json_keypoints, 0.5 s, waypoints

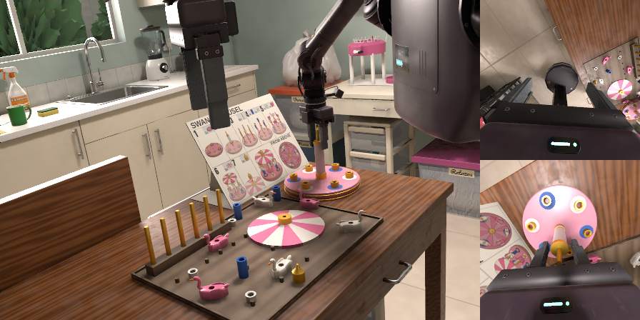R 152 -699 145, 0 0 -100, -45 89 0, 45. L 444 159 478, 0 0 -100, 21 -98 0, 110. Base. Camera 423 702 586, -1 -95 -31, -99 6 -13
{"right": {"points": [151.8, -698.3, 265.5, 166.2, -727.7, 145.6, 136.8, -669.7, 145.4]}, "left": {"points": [444.6, 158.9, 597.7, 457.8, 95.7, 477.5, 430.7, 222.8, 478.0]}, "base": [0.0, 0.0, 0.000]}

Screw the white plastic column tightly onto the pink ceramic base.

{"right": {"points": [151.4, -698.2, 265.4, 161.6, -719.4, 145.4, 140.3, -677.4, 145.4]}, "left": {"points": [444.5, 158.8, 597.8, 457.8, 95.6, 477.6, 430.7, 222.7, 478.0]}, "base": [0.1, 0.0, 0.000]}
